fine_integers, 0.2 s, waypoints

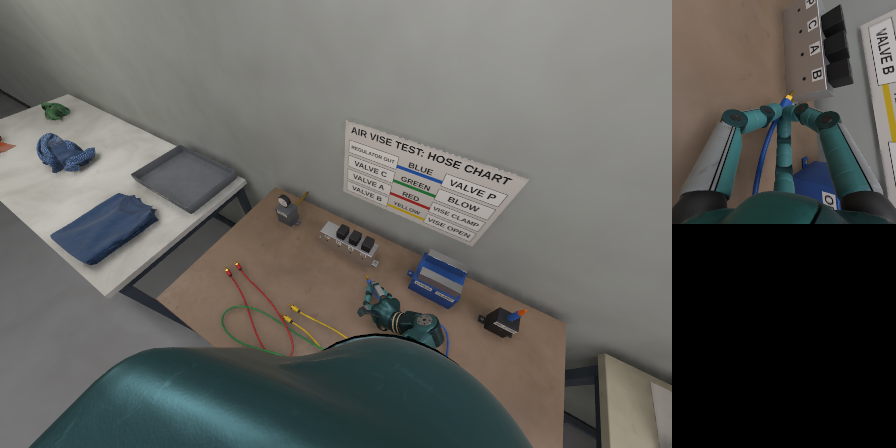R 436 93 55, 63 65 -42, 77 -43 48, 3, tips 0 -11 152, 6 3 151, -11 6 153. Base. Camera 94 37 842, 52 30 -80, 51 -86 0
43591,9266,5463,-19728,-16037,-16073,341,0,-1141,15249,554,320,15064,-1057,610,15262,0,0,0

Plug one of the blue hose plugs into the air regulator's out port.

43097,15055,5824,-20688,-15200,-16273,0,0,-747,15039,467,256,15005,-477,222,14955,-13,0,-3
